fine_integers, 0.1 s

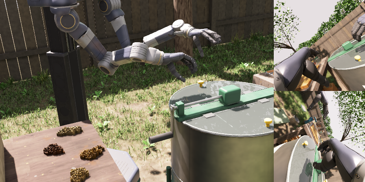R 620 -149 1008, 66 -2 -75, 49 77 41, 44, tips 15 17 124, 21 76 125, 4 77 125, -12 77 122, -28 79 109. L 658 112 1054, 59 -39 -71, -59 39 -71, 96, tips 15 12 123, 21 -106 124, 4 -106 125, -13 -107 122, -28 -104 102. Camera 920 -1381 1488, -37 84 -40, 92 38 -6
61976,-14911,100801,8312,22923,2822,4433,1506,1699,12448,2103,7595,12543,430,7667,12504,-1245,7698,12184,-2799,7905,10875,65821,11158,105419,-12394,22965,-9500,9600,1506,1198,12309,2108,-10568,12423,399,-10622,12529,-1253,-10690,12154,-2812,-10439,10221

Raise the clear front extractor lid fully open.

63078,-12280,100736,6756,23210,1611,4379,1503,1710,12449,2139,7572,12540,432,7673,12500,-1242,7703,12181,-2793,7910,10871,65822,11143,105431,-12394,22976,-9495,9600,1506,1198,12309,2108,-10565,12424,399,-10619,12530,-1253,-10691,12154,-2812,-10438,10221
